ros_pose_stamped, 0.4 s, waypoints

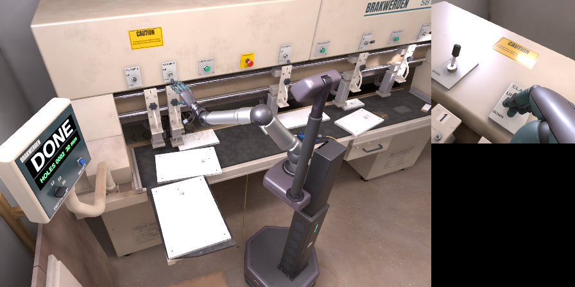R 715 314 484, 98 3 -22, 21 14 97, 93, tips 15 -12 123, 21 101 126, 5 91 126, -13 106 122, -28 104 102. Base. Camera -532 1078 1327, 59 -50 -64, -65 -76 0
pose: {position: {x: 0.7152, y: 0.3143, z: 0.4839}, orientation: {x: 0.504, y: 0.595, z: 0.418, w: 0.467}}
gripper: {position: 0.0932}
thumb: {thumb_x: 0.0150, thumb_y: -0.0121, thumb_z: 0.1230}
index: {index_x: 0.0205, index_y: 0.1014, index_z: 0.1256}
middle: {middle_x: 0.0051, middle_y: 0.0907, middle_z: 0.1263}
ring: {ring_x: -0.0128, ring_y: 0.1060, ring_z: 0.1218}
little: {little_x: -0.0281, little_y: 0.1044, little_z: 0.1022}
base: {forward: 0.0000, left: 0.0000, turn_left: 0.000}

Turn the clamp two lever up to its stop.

pose: {position: {x: 0.7128, y: 0.3136, z: 0.5255}, orientation: {x: 0.503, y: 0.592, z: 0.420, w: 0.468}}
gripper: {position: 0.0960}
thumb: {thumb_x: 0.0153, thumb_y: -0.0118, thumb_z: 0.1230}
index: {index_x: 0.0200, index_y: 0.1056, index_z: 0.1243}
middle: {middle_x: 0.0032, middle_y: 0.1170, middle_z: 0.1223}
ring: {ring_x: -0.0126, ring_y: 0.1067, ring_z: 0.1216}
base: {forward: -0.0001, left: 0.0001, turn_left: 0.001}
